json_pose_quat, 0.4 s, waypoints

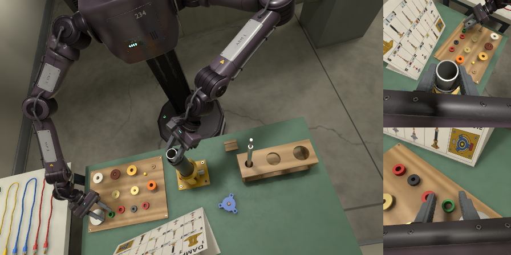R 617 -444 773, 57 47 -67, 64 -77 0, 40. L 543 -20 1044, 32 -68 -66, -91 -42 -1, 37. Base. Camera 816 133 1745, -44 -8 -89, 25 95 -21
{"right": {"position": [0.617, -0.444, 0.773], "rotation": [0.139, -0.860, -0.308, -0.382], "gripper": 0.040}, "left": {"position": [0.543, -0.020, 1.044], "rotation": [0.218, 0.765, -0.495, 0.351], "gripper": 0.037}, "base": [0.000, 0.000, 0.000]}

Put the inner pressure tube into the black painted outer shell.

{"right": {"position": [0.617, -0.445, 0.773]}, "left": {"position": [0.542, -0.019, 1.030], "gripper": 0.052}}
